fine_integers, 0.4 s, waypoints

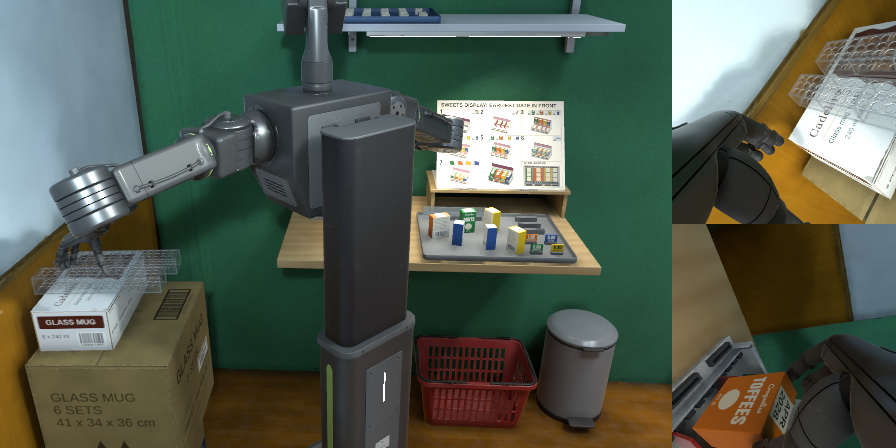R 503 -453 128, 38 -32 -87, 63 78 0, 36, tips 11 6 104, 14 71 105, 5 38 53, -9 36 47, -18 35 42. L 342 429 182, 0 0 -100, -90 -43 0, 81, tips 13 10 103, 18 -89 104, 3 -90 105, -11 -90 102, -24 -88 86. Base. Camera -922 800 802, 69 -60 -40, -66 -75 0
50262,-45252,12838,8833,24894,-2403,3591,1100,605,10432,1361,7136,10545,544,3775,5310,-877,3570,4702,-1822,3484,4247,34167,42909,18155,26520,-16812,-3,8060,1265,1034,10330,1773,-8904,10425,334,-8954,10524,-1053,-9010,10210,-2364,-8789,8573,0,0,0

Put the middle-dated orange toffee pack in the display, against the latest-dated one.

52284,-47202,12287,9601,25152,-1106,2095,1206,2005,10342,1437,5634,10429,546,3778,5305,-848,3545,4731,-1785,3486,4234,34208,42919,18138,26523,-16813,-5,8060,1265,1034,10330,1773,-8904,10425,334,-8954,10525,-1053,-9010,10210,-2364,-8789,8573,-9,17,4
